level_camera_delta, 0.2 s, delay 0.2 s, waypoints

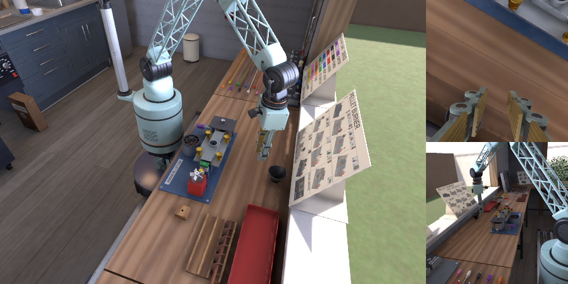R 223 709 744, -2 100 2, -6 -2 100, 36. Base. Camera 823, 2 66 75, 100 -3 0

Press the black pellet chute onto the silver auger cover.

R542512467498509498500 B499500500
